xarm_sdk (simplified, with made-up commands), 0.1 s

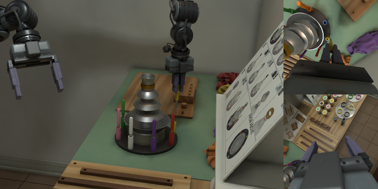R 371 -336 1197, 56 -32 -76, -50 -86 0, 94. L 484 244 1033, 0 0 -100, 64 77 0, 12. Camera 1033 -952 1561, -47 79 -39, 86 52 2
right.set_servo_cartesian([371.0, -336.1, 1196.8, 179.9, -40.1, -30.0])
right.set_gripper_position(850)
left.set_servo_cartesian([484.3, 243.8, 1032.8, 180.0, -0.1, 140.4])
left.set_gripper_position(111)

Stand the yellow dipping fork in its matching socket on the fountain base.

right.set_servo_cartesian([370.7, -335.7, 1196.8, 180.0, -40.1, -30.1])
left.set_servo_cartesian([490.4, 221.9, 1024.2, 179.9, -0.1, 140.4])
left.set_gripper_position(1)
